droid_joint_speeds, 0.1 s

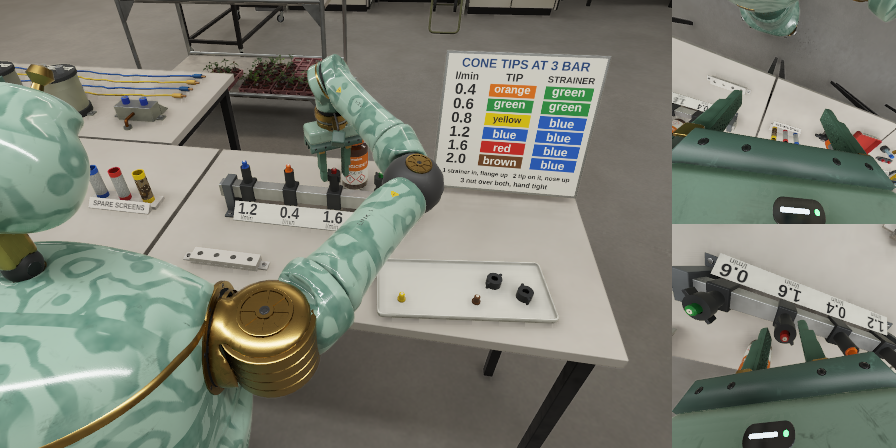R joints 103 39 -81 73 -135 126 146, 591 -278 125, 0 1 -100, -41 91 1, 38. L joints 156 41 -89 110 -87 138 -153, 291 166 372, 1 0 -100, 0 100 0, 110. Torso joints 280. Base. Camera -195 -344 674, 75 6 -66, 5 -100 -4

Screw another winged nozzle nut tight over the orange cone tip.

[0.32, 0.00, -0.12, -0.11, 0.04, 0.25, -0.23, 0.65, 0.00, -0.01, 0.00, 0.00, 0.00, 0.00, 0.01, 0.00, 0.000, 0.000, 0.000, 0.00]
